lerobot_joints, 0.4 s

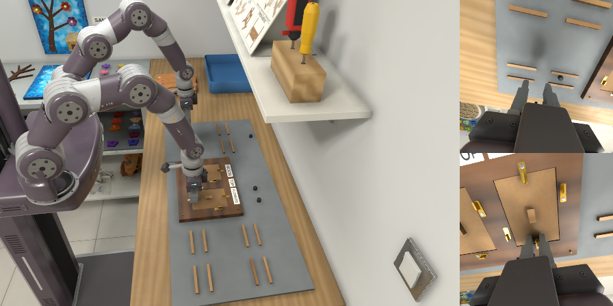R joints -17 36 39 82 0 24 16, 438 -72 837, -1 0 -100, 1 -100 0, 14. L joints 18 41 7 104 0 27 -18, 445 315 907, 1 0 -100, 0 -100 0, 32. Torso joints 734. Base. Camera 398 -914 1709, 15 77 -62, 99 -16 3
{"right_j1.pos": -17.1, "right_j2.pos": 35.6, "right_j3.pos": 38.7, "right_j4.pos": 81.8, "right_j5.pos": 0.3, "right_j6.pos": 24.2, "right_j7.pos": 16.3, "right_grip.pos": 15, "left_j1.pos": 18.2, "left_j2.pos": 41.1, "left_j3.pos": 7.2, "left_j4.pos": 104.3, "left_j5.pos": 0.3, "left_j6.pos": 26.9, "left_j7.pos": -18.3, "left_grip.pos": 34, "t1.pos": 733.6, "forward.pos": 0.0, "left.pos": 0.0, "turn_left.pos": 0.0}

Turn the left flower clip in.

{"right_j1.pos": -18.3, "right_j2.pos": 34.3, "right_j3.pos": 37.7, "right_j4.pos": 82.0, "right_j5.pos": 0.4, "right_j6.pos": 26.1, "right_j7.pos": 17.5, "right_grip.pos": 15, "left_j1.pos": 18.3, "left_j2.pos": 41.0, "left_j3.pos": 7.3, "left_j4.pos": 104.5, "left_j5.pos": 0.3, "left_j6.pos": 26.8, "left_j7.pos": -18.4, "left_grip.pos": 34, "t1.pos": 733.8, "forward.pos": 0.1, "left.pos": 0.0, "turn_left.pos": 0.0}
